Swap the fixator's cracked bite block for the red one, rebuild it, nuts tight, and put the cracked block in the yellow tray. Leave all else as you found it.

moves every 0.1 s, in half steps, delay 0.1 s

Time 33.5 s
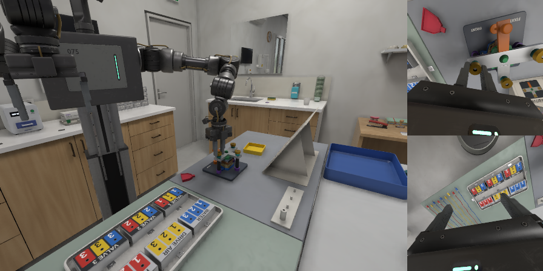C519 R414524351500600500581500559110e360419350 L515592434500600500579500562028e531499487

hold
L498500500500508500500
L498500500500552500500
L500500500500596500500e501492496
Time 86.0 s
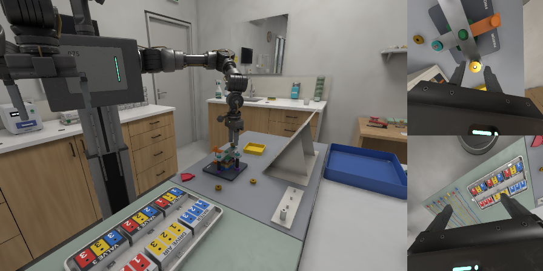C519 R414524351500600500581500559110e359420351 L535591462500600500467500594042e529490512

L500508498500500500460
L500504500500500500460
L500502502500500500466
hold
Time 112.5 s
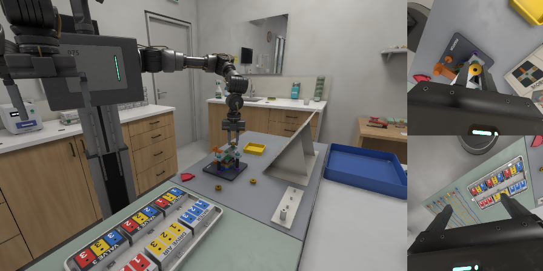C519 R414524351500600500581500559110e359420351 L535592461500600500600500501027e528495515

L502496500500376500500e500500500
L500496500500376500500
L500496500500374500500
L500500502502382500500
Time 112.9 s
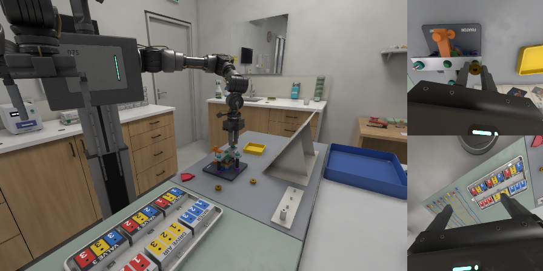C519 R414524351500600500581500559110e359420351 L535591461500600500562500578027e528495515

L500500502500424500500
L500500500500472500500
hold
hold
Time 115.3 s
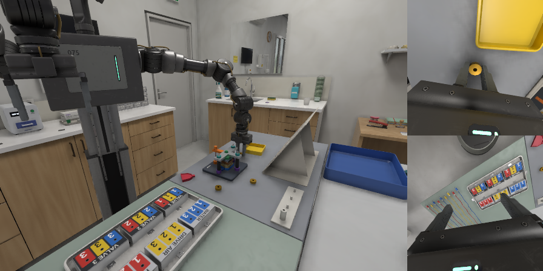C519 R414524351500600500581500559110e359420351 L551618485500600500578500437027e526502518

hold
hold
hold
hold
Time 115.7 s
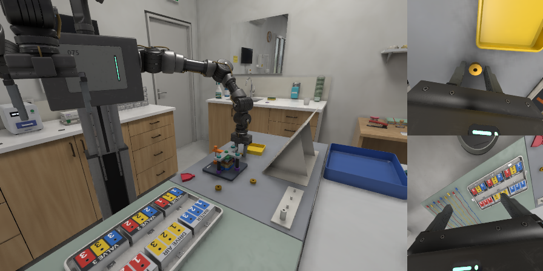C519 R414524351500600500580500559110e359420351 L550619485500600500578500437042e526502518

hold
hold
L500490500
L500478500
L500462500
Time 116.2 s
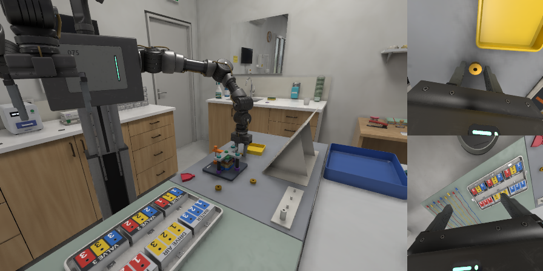C519 R414524351500600500581500559110e359420351 L550617485500600500578500437042e526501519

L498448498500502500504
L494434488500518500500
L489424475500536500500
L481422457500558500500
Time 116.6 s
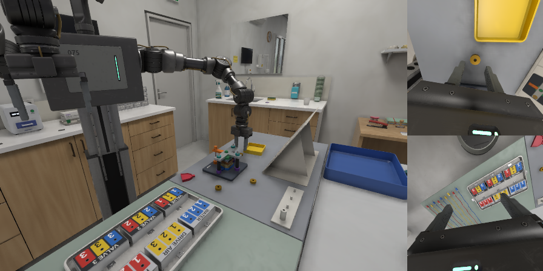C519 R414524351500600500581500559110e359420351 L550606484500600500572500430046e525497523

L473426439500574500500
L465436418500582500500e516478465
L460448405500584500500
L457462400502584500500
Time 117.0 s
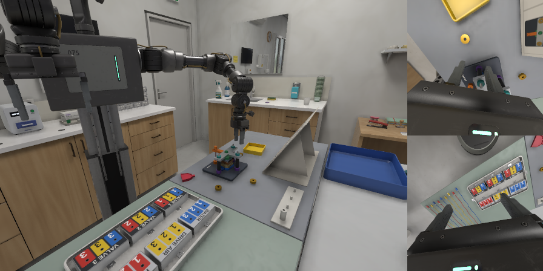C519 R414524351500600500581500559110e359420351 L543590467501600499519499402046e527492518

L455474400502584500500
L460486411500582502500
L468492425500580502500
L475498445500566500500
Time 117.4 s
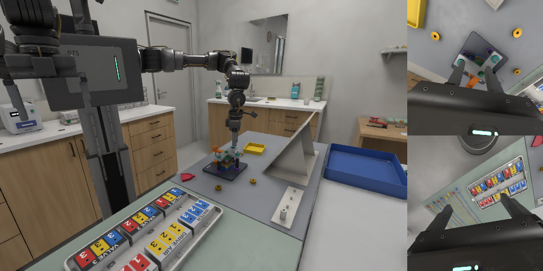C519 R414524351500600500581500559110e359420351 L534587448500600500461500408046e531491503

L484502462500546500500
L490504479500526500500
L496504491500512500500
hold
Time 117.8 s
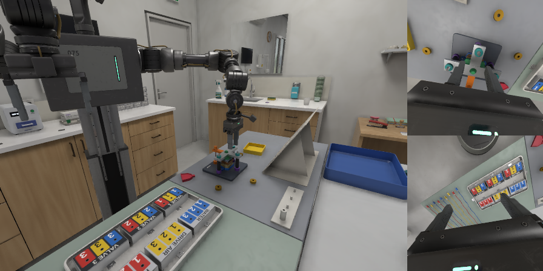C519 R414524351500600500580500559110e359420351 L532587443500600500440500420046e532491497

L498502500
hold
hold
hold
L500514500e501502496
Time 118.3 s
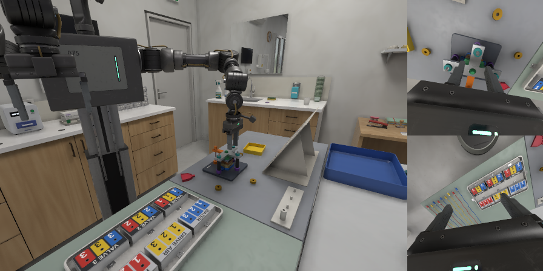C519 R414524351500600500580500559110e359420351 L532587443500600500440500420046e532491497

Re502500500 L500528500e499506494
L500538500e499514494
L500540500e499516494
L498536502
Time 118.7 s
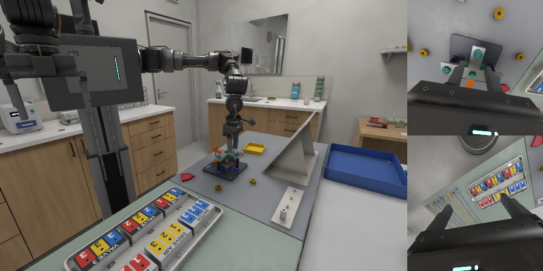C519 R414524351500600500581500559110e359420351 L532593443500600500440500420046e532494495

L498520500498500500460
L498510500498500500460
L500504502500500500460
L500500500500500500466
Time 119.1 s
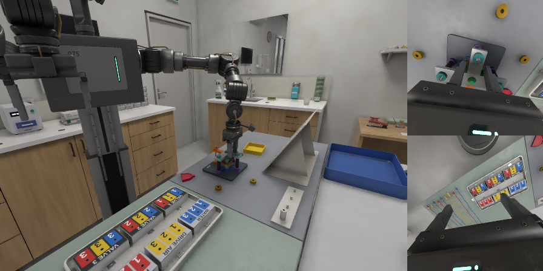C519 R414524351500600500581500559110e359420351 L532598443500600500440500420030e532495494

hold
L500500500
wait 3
L500496500
L500490500
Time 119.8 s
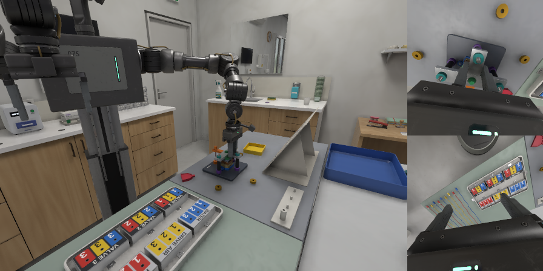C519 R414524351500600500581500559110e359420351 L532598443500600500440500420029e532495494

L500478500
L498470500
L498460500
L498454502
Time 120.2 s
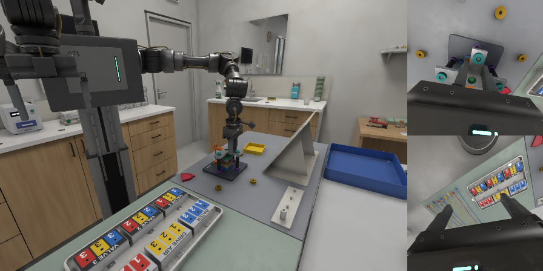C519 R414524351500600500581500559110e359420351 L532592443500600500440500420029e532493496

L495460503
L490474506
L481486510
L474492515
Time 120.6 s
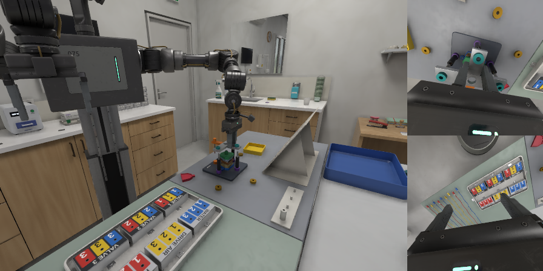C519 R414524351500600500581500559110e359420351 L530586444500600499440500420029e532490499

L466498523
L460504532
L457510537502500502500
L456516541e496504528
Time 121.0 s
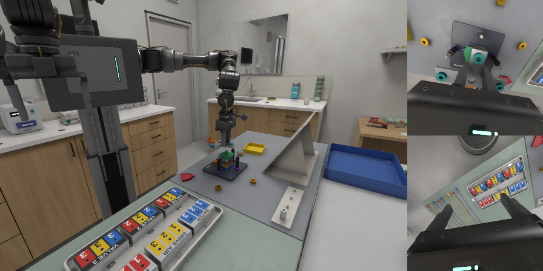C519 R414524351500600500580500559110e359420351 L522587450500600500440500420029e531491504

L459520544e494506527
L464524549e492508535
L472526553
L481528557
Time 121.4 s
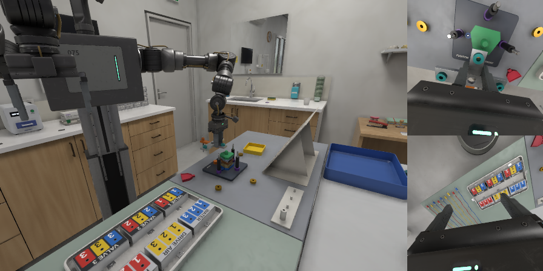C519 R414524351500600500581500559110e359420351 L515592460500600500440500420029e529493511

L492532562
L502534562
L512534558
L520534556
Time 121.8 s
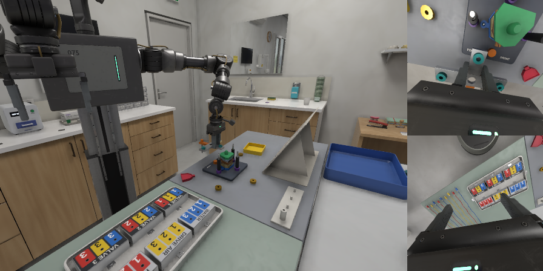C519 R414524351500600500580500559110e359420351 L515600473500600500440500420029e526495522

L527534553
L532534550
L535534545
L534534540
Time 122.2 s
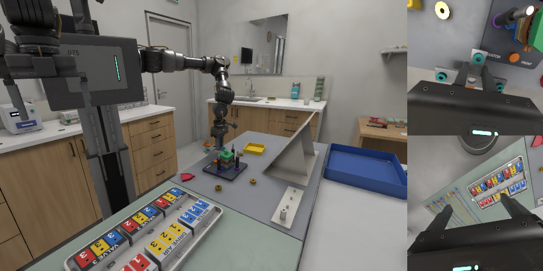C519 R414524351500600500581500559110e359420351 L521608483500600500440500420029e523496529

L529532533
L525530524
L519528517
L512524509
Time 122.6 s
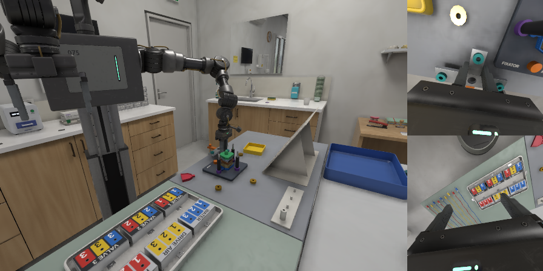C519 R414524351500600500581500559110e359420351 L527615489500600500440500420029e523498529

L505520505
L500516502
L498512500
L498508500500500500517
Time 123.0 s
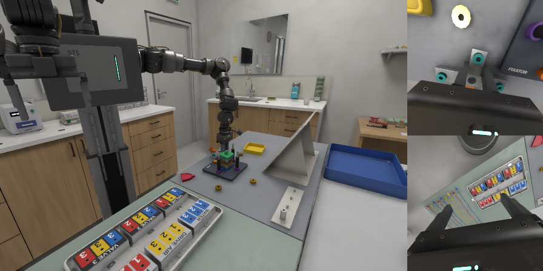C519 R414524351500600500581500559110e359420351 L528619489500600500440500420029e523500527

hold
L500498500
hold
L500498500
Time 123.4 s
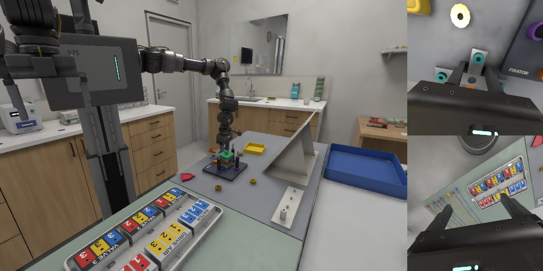C519 R414524351500600500581500559110e359420351 L528619489500600500440500420046e523500527

hold
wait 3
L500492500
L500480500
L500466500
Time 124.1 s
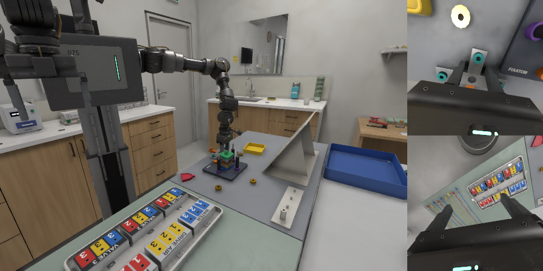C519 R414524351500600500581500559110e359420351 L528617489500600500440500420046e523499528

L498454498500496500526
L498446489500482500500
L499440477500464500500
L497436456500442500500
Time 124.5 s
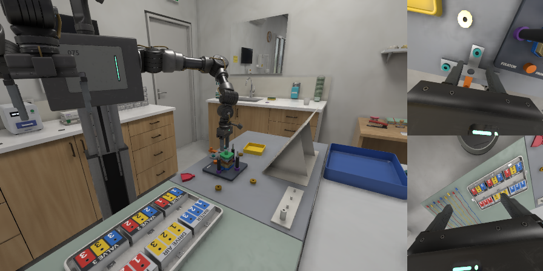C519 R414524351500600500581500559110e359420351 L528608488500600500447500415059e521496532

L495436439500424500500
L493440421500416500500e523492452
L494446406502414500500e532490431
L494456400502414500500e535488416
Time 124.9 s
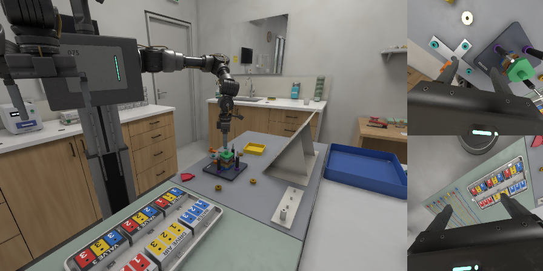C519 R414524351500600500581500559110e359420351 L526593472500600499506499400072e525493524

L493466402502412500500e530494412
L495476415500414500500e522500419
L494484427500416500500e517498434
L495490448500430500500e511498451
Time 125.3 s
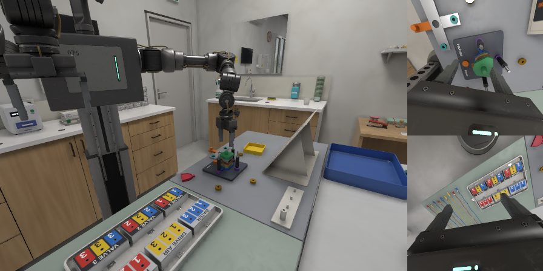C519 R414524351500600500581500559110e359420351 L525588454500600500562500422072e530492508

L496492462500450500500
L497498479500472500500
L498500489500488500500
L498500498500496500500
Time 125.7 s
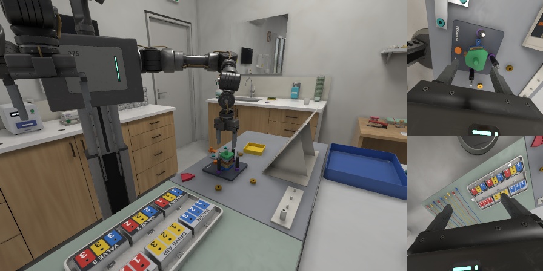C519 R414524351500600500580500559110e359420351 L525587448500600500579500439072e531492502

L500500500
hold
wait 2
L500512500
L500526500
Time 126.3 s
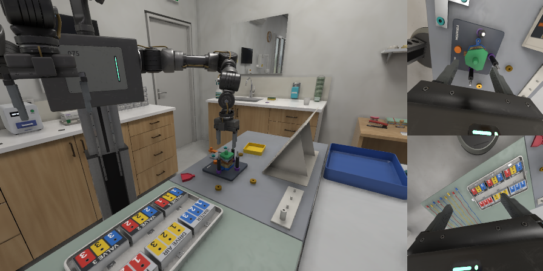C519 R414524351500600500581500559110e359420351 L525587448500600500580500440072e531493502

L498536500
L500540500
L500540500
L500536500
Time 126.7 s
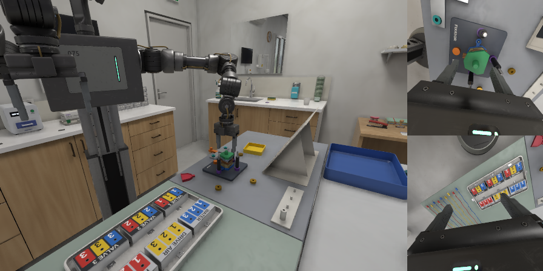C519 R414524351500600500581500559110e359420351 L525595448500600500580500440072e531497500

L498528500
L500518500498500500495
L500508500
L500504500
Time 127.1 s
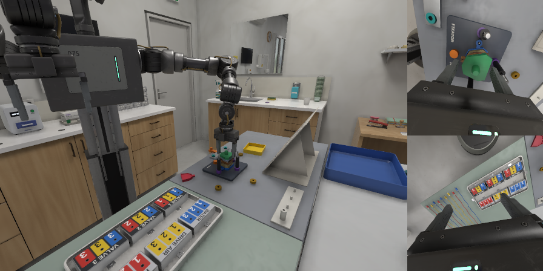C519 R414524351500600500581500559110e359420351 L525600448500600500580500440067e531499499

L498500500500500500495
L500500500
L500500500500500500495
hold
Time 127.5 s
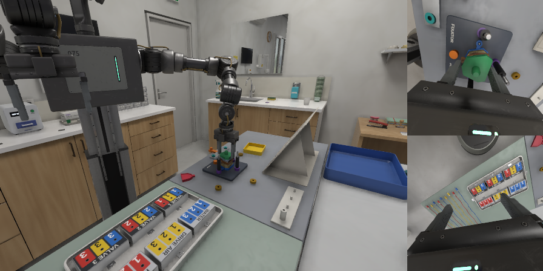C519 R414524351500600500581500559110e359420351 L525601448500600500580500440059e531499499

L498500500500500500495
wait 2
L500500500
hold
L500498500
L500490500
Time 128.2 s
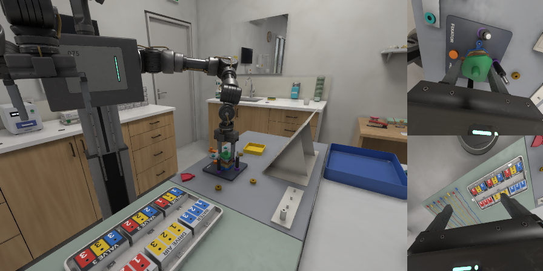C519 R414524351500600500581500559110e359420351 L525601448500600500580500440059e531499499

L500482500
L500472500
L502466502
L509462506
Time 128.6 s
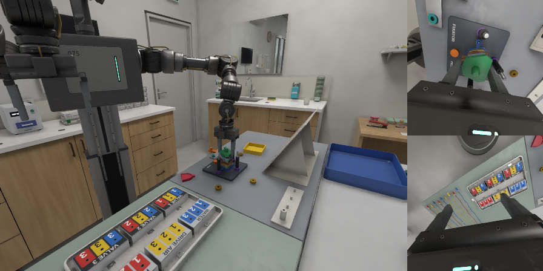C519 R414524351500600500581500559110e359420351 L525596448500600500580500440059e531497500

L522464513
L540468523e498474528
L559474532
L575486541
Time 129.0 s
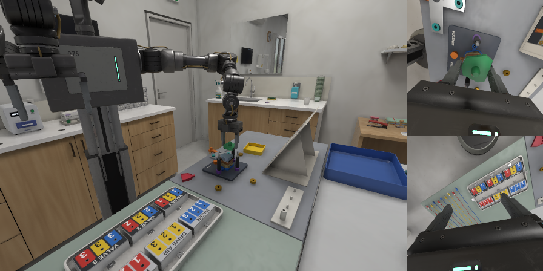C519 R414524351500600500581500559110e359420351 L533589452500600500580500440059e530492506

L588500548
L593522554
L593542552
L580560547
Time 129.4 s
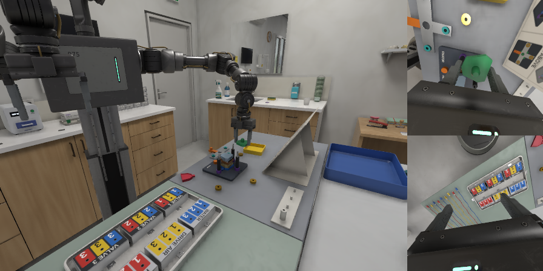C519 R414524351500600500581500559110e359420351 L551592463500600500580500440059e529494511

L566570535
L544576524
L528576514e502534466
L510572508e502534466
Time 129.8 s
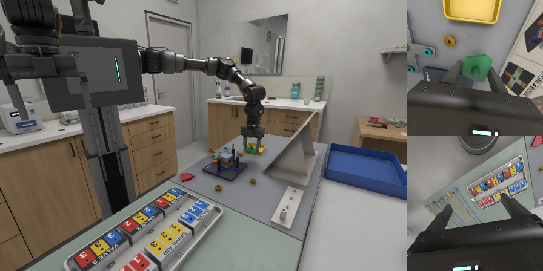C519 R414524351500600500581500559110e359420351 L562608469500600500580500440059e530500505

L504562501
L498548500
L498530500
L498516500
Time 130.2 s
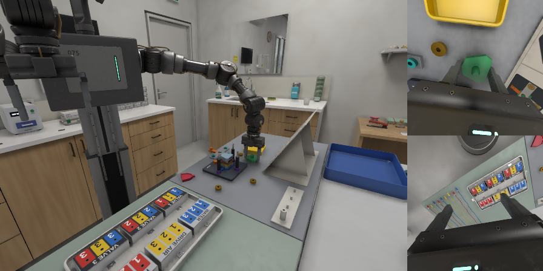C519 R414524351500600500580500559110e359420351 L562617469500600500580500440059e530505501

L498508500500500500513
L498500500
hold
hold
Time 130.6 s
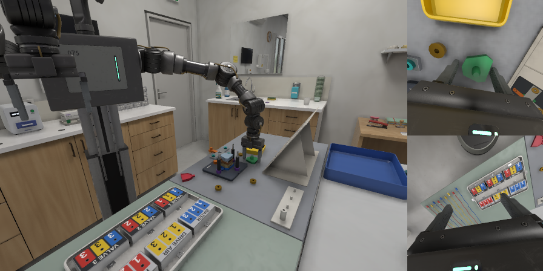C519 R414524351500600500580500559110e359420351 L562619469500600500580500440072e529507500

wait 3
L500490500
L500482500
L500472500
L498468500500500500495
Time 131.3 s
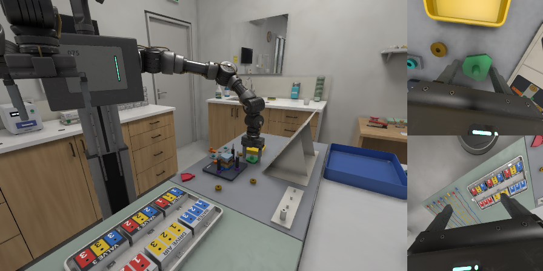C519 R414524351500600500581500559110e359420351 L562616469500600500580500440072e530505502

L487462501
L473458500
L452456502500500500497
L433454497
